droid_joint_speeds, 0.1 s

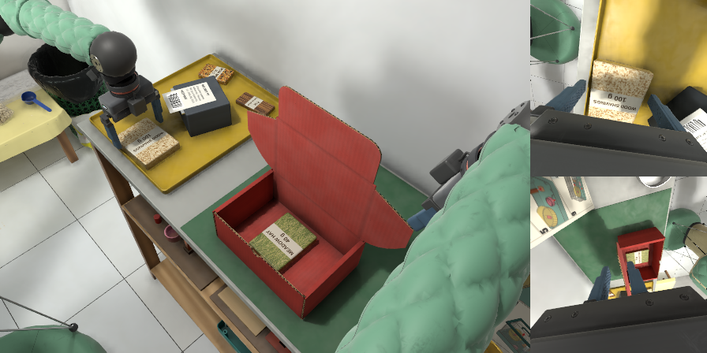R joints -35 122 41 76 134 -95 -83, 768 -593 252, -2 34 -94, -100 -4 0, 30. L joints 94 37 -81 119 98 -98 -1, 627 47 43, 0 0 -100, 100 10 0, 110. Torso joints 453. Base. Camera 374 -704 750, 42 48 -77, 75 -66 -1

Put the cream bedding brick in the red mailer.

[0.00, 0.00, 0.00, 0.00, 0.00, 0.00, 0.00, 0.73, -0.06, 0.02, -0.03, 0.04, -0.07, 0.04, 0.01, 0.00, 0.000, 0.000, 0.000, 0.00]
